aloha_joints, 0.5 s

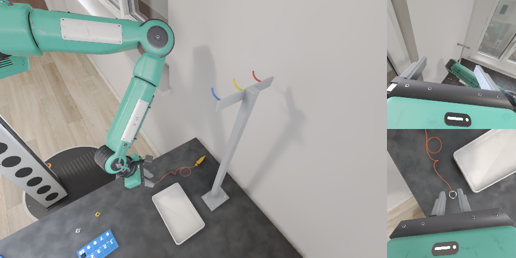R joints 85 27 143 119 147 72 -142, 251 -595 44, 42 -23 -88, -50 -87 -1, 27. L joints 96 10 -39 122 -109 73 41, 361 -120 765, 29 -93 -22, -96 -29 -5, 110. Torso joints 758. Camera 93 -923 756, 49 43 -76, 72 -69 8
[1.681, 0.174, -0.681, 2.129, -1.897, 1.273, 0.717, 1.00, 1.481, 0.464, 2.493, 2.085, 2.571, 1.265, -2.478, 0.24, 0.758]

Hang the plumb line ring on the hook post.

[1.682, 0.173, -0.680, 2.128, -1.897, 1.273, 0.717, 1.00, 1.396, 0.435, 2.532, 2.012, 2.621, 1.255, -2.437, 0.24, 0.757]
